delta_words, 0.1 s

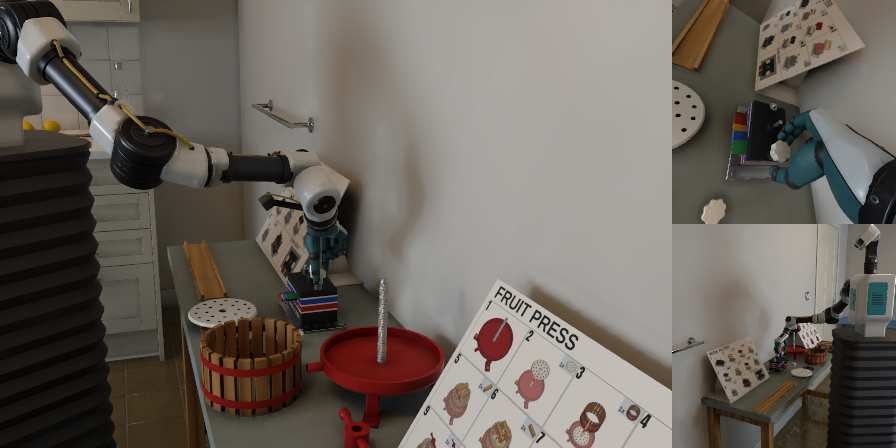R -31 475 1300, 0 100 -1, 13 1 99, 40, tips 14 19 124, 23 74 126, 6 74 126, -10 41 65, -22 39 59. Base. Camera 596, 0 27 96, 100 -1 0

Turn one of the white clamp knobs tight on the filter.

R up 1 away 2 ccw 18 close 1t500500500i500500500m500500500r500500499l500500499 B500500500
